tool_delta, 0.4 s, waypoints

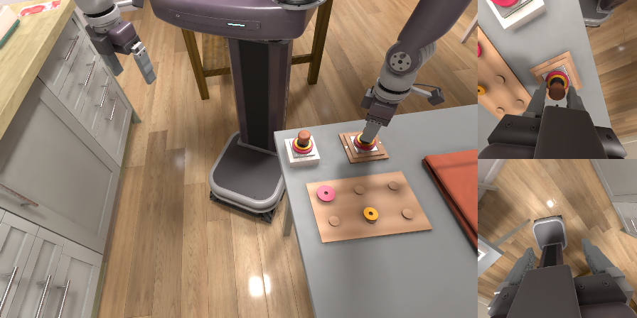R -299 373 530, 0 100 0, -91 0 41, 94. L 293 534 433, 0 100 0, 50 0 87, 41. Base. Camera 605, -8 82 56, 100 10 0

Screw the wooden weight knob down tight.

R500500500500500500500 L500499502500500439499 B500500500
